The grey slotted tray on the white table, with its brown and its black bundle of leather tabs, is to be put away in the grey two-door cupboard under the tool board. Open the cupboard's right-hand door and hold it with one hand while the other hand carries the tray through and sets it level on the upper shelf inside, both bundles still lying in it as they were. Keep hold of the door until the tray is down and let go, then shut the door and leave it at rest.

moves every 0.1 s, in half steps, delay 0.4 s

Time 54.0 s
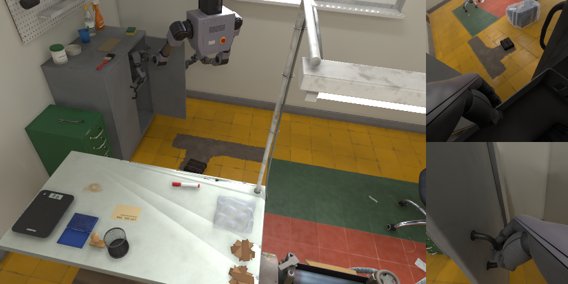C544 R441838828474568431406500535001t515541623i521553626m505560625r489551622l471551610e527787797 L347848791456590497413459526000t515461624i521447625m505447625r489450621l472451609e407773755

L498502501
L498506501
L498506501
L497506503
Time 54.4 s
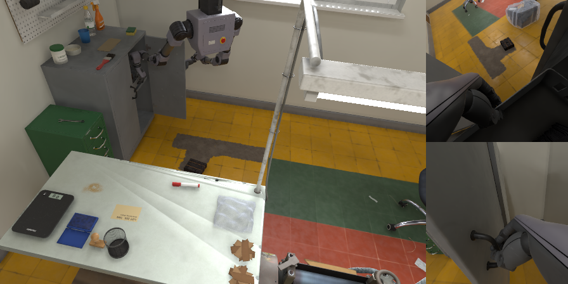C544 R441838828474568431406500535001t515541623i521553626m505560625r489551622l471551610e527787797 L347848791456590497413459526000t516461624i521447625m505447625r489450621l472451609e407773755

L496506501
L496506501
L496506501
L498508501
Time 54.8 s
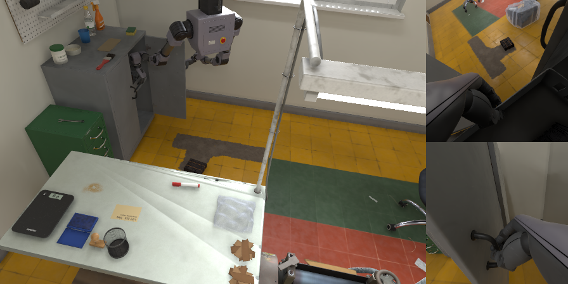C544 R441838828475569432406500535001t515541622i521553626m505560625r489551622l471551610e527787797 L347850790456590497413459526000t516461624i521447625m505447625r489450621l472451609e407773756

R498500501500500500500 L500496500
L500494500
hold
hold
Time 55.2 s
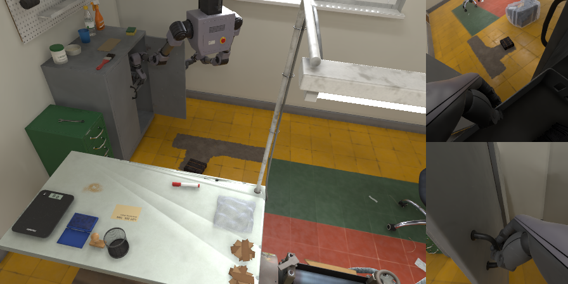C544 R441838828475569432406500535001t515541622i521553625m505560625r489551622l471551610e527787797 L347852790456590497413458526000t515461624i521447625m505447625r489450621l472451609e406772757

hold
hold
L494498502501500502500
L494500502500500500500
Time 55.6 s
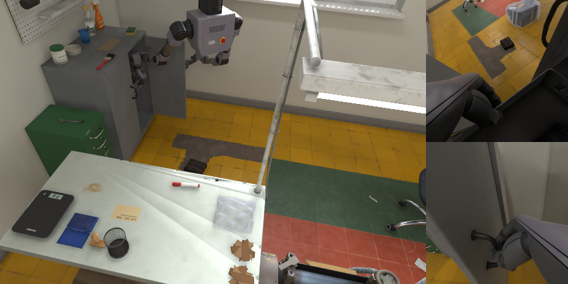C544 R441838829475569432406500535001t515541622i521553625m505560625r489551622l471551610e527787797 L348851790456590497413459526000t515461624i521447625m505447624r489450621l472451609e407773756

Rt501527486i499485494m500491496
Rt502530483i499483493m500490496 L499498503
Rt503533480i498481491m500489495
Rt502527485i499485493m500491496
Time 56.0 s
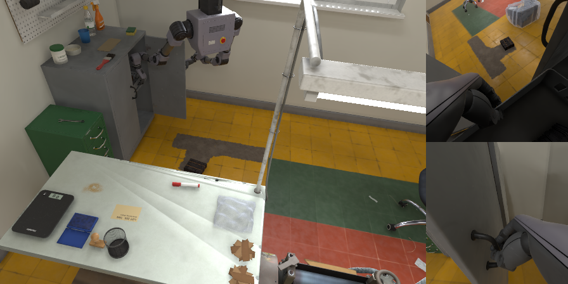C544 R441838829475569432406500535001t515541622i521553625m505560626r489551622l471551610e527787797 L348851790457590497412460526000t515461624i521447625m505447624r489450621l472451609e406772757

Rt501525487i499486494 L496502501499498498500t503475489i499516493m500514492r500502499
Ri499487495m500492497 Lt501491497i500505498m500505497r500501500
Lt500501500i500499500m500499500r500499500
Rt502527486i499486494 Ll500499500
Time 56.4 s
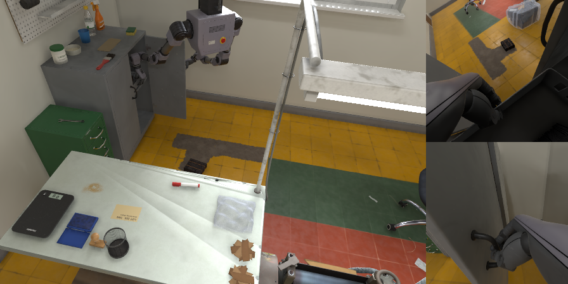C544 R441838829475569432406500535000t515541622i521553626m505560625r489551622l471551610e527787797 L347851790458591497412461526000t515461624i521447625m505447624r489450621l472451609e405771758

Rt501526487 Lt500501500i500499500m500498500r500499500l500498500
Rt501527486 Li500499500r500498500
Rt502530483i499484493m500490496 Lt500502500i500497500m500496500r500496500l499496500
Rt503534480i498482491m500489495 Lt500507500i501491500m500492501r499491500l498493500
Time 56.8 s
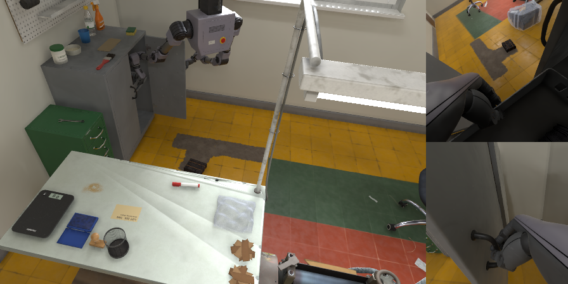C544 R441838829475569433406500535001t515541622i521553626m505560625r489551622l471551610e527787797 L347852791460592496411463526000t515462624i521447625m505447624r489449621l472451609e404769760

Rt504535479i498481491 Lt500512500i501488500m500489501r499486501l497485501
Lt500508500
Rt502529484i499485494m500491496 Lt500503500m500495500l498490500
Lm500498500
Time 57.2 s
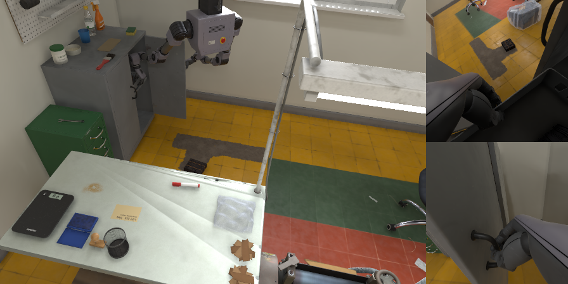C544 R441838829475569433406500535001t515541622i521553625m505560625r489551622l471551610e527787797 L347852791459591496411462526005t515464624i521445625m505445624r489447621l471449609e404770759

Rt503532482i499483493m500490496 L500498500
Rt502531483 L500486500l500499500
Rt503532482i499483492 L499472498
Rt502531483 L497460499
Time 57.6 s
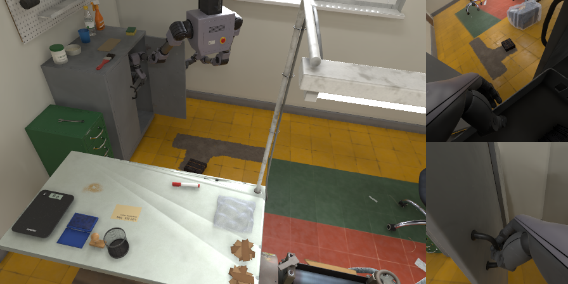C544 R441838829475570433406500535000t515541622i521553625m505560625r489551622l471551610e527787797 L347852791459591496411461526025t515474624i522433625m505434625r488434622l468434610e405770759

Rt502527486i499486494m500492497 L497452499
Rt501525487i499487495 L502446499
L509446495501500502500
Rt502527486i499486494 L537460479502500512500
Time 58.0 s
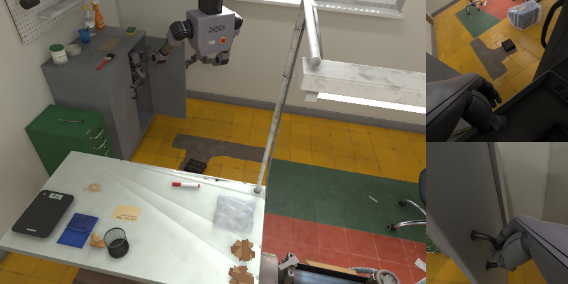C544 R441838829475569433406500535000t515541622i521553626m505560625r489551622l471551610e527787797 L347849791459591496411461526025t515473624i522433625m505434625r487433622l468432609e405771757

Rt502531483i499483492m500490496 L567476460503502520500
Rt503534480i499482492r500504502 L593492445504504524500
Rt503533481 L597498439505508526500
Rt501526487i499487495m500492497 L595502433505516520500
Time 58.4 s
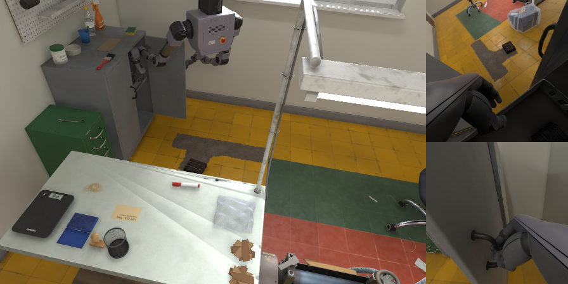C544 R441838829475569433406500535001t515541622i521553626m505560625r489551622l471551610e527787797 L348838790459591497412461526025t515473624i522433625m505434625r487433622l468432609e407774752

Rt502529484i499485493m500491496 L588502429503524514500
Rt501525487i499486494m500492497 L579502424501530508500
Rt502527486 L573504424501534502500
Rt501526486 L560502435500534500500
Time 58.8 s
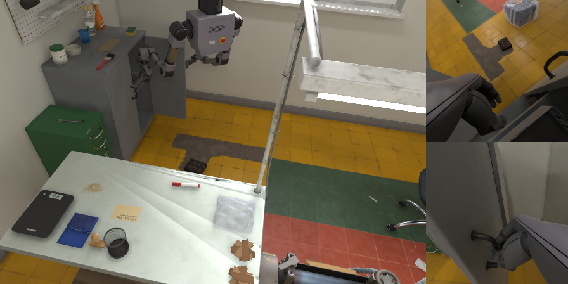C544 R441838829475569433406500535000t515541622i521553626m505560625r489551622l471551610e527787797 L364834780444583501420446527025t515473624i522433625m505434625r487433622l468432609e425787733

Rt501525487 L551502444500530500500
Rt502529484i499485493m500491496 L537502460500522500500
Rt502528485 L522500473500514500500
Rt501525487i499487494m500492496 L511500488
